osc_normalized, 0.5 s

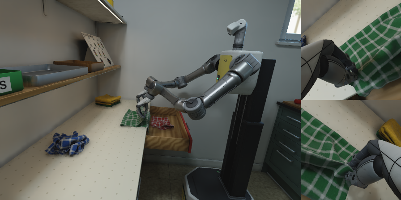R 701 -212 870, -18 0 -98, 98 0 -18, 0, tips 18 46 133, 25 58 136, 7 56 135, -11 51 131. L 666 63 876, -18 0 -98, -98 -4 18, 0, tips 18 -45 134, 25 -58 136, 7 -57 136, -11 -51 131. Base. Camera 597 1216 1313, 2 -96 -26, -100 -4 7

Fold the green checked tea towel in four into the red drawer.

[-0.049, 0.002, -0.004, -0.009, 0.099, -0.001, 1.00, 0.000, 0.000, 0.000, 0.000, 0.000, 0.000, 0.000, 0.000, 0.000, 0.000, 0.000, 0.000, -0.051, 0.000, -0.009, -0.008, 0.028, 0.000, 1.00, 0.000, 0.000, 0.000, 0.000, 0.000, 0.000, 0.000, 0.000, 0.000, 0.000, 0.000, 0.000, 0.000, 0.000, 0.000]
